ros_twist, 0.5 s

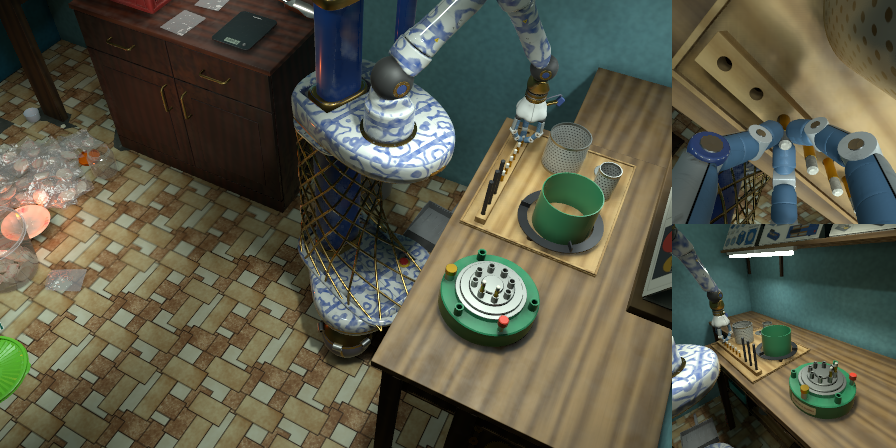R 252 383 65, 0 1 -100, 63 -78 -1, 5, tips 0 -9 147, 9 5 146, -9 5 146. Base. Camera 1014 -939 1340, -51 40 -76, 62 78 0

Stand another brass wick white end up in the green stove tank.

twist: {linear: {x: 0.000, y: 0.000, z: 0.024}, angular: {x: 0.00, y: 0.00, z: 0.00}}
gripper: {position: 0.000}
thumb: {thumb_x: 0.000, thumb_y: 0.008, thumb_z: -0.004}
index: {index_x: -0.009, index_y: -0.005, index_z: -0.006}
middle: {middle_x: 0.009, middle_y: -0.005, middle_z: -0.006}
cmd_vel: {linear: {x: 0.000, y: 0.000}, angular: {z: 0.000}}
